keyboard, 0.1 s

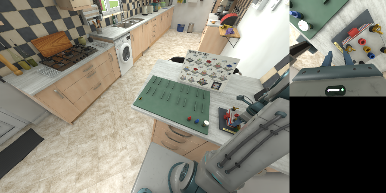R 561 553 261, 0 100 0, 87 0 49, 35. Base. Camera 670, 0 76 65, 100 0 0

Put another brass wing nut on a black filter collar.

> a2 w6 q2 x1
